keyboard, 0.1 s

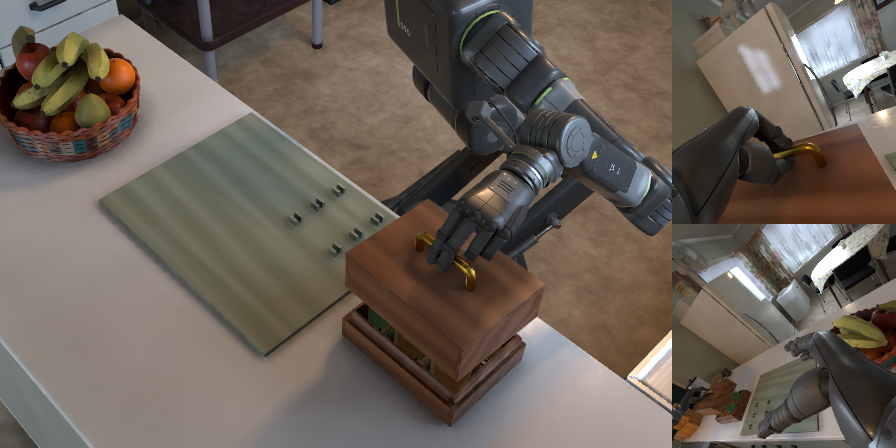R -203 737 1346, 55 19 -81, -83 2 -56, 96, tips 15 -12 123, 21 106 124, 4 106 125, -13 107 122, -28 104 102. L 149 839 718, -50 78 -38, 41 60 69, 0, tips 15 -40 123, 24 -50 125, 7 -48 124, -10 -43 56, -22 -42 51. Base. Camera 1039, 1 73 68, 100 -2 0

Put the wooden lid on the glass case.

L> f3
